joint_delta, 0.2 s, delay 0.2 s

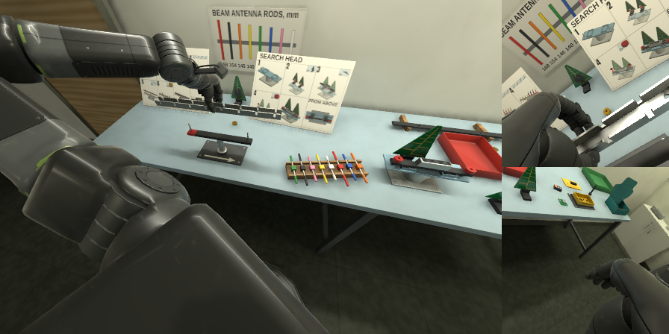R joints 64 124 -51 127 -89 61 -144, 278 -502 255, 1 1 -100, 92 -38 0, 96, tips 15 -12 123, 21 106 124, 4 106 125, -13 107 122, -28 104 102. L joints 38 122 -41 125 72 -49 63, 339 514 224, 8 5 -100, -85 -52 -9, 21, tips 15 -29 124, 24 -64 125, 6 -65 125, -10 -43 56, -22 -42 50. Torso joints 299. Base. Head 45 50. Camera 59 54 543, 43 45 -79, 70 -71 -2

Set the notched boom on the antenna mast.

R500500500500499500500500 L520489398547366537592486t502480494i498509497m500510496r500500500l501501500 B500500500
